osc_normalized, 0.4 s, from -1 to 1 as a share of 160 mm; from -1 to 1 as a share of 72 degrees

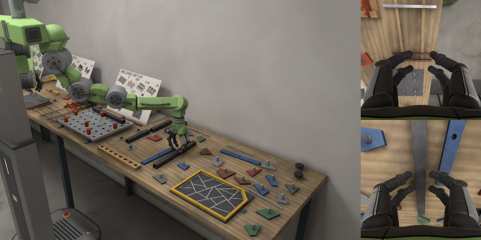R 474 -595 40, 0 0 -100, -2 100 0, 35, tips 18 -26 146, 18 25 146, -18 25 146, -18 -26 146. L 276 549 156, 0 0 -100, -100 3 0, 34, tips 19 25 146, 18 -25 147, -18 -25 147, -18 25 147. Base. Camera -648 -1572 873, 69 59 -41, 65 -76 0

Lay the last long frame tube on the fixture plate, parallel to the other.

[-0.004, 0.003, -0.093, 0.000, 0.000, 0.000, 0.41, 0.000, -0.019, 0.009, 0.000, 0.033, 0.009, 0.000, 0.032, 0.009, 0.000, -0.028, 0.009, 0.000, 0.000, 0.000, 0.000, 0.000, 0.000, 0.46, 0.000, 0.000, 0.000, 0.000, 0.000, 0.000, 0.000, 0.000, 0.000, 0.000, 0.000, 0.000, 0.000, 0.000, 0.000]
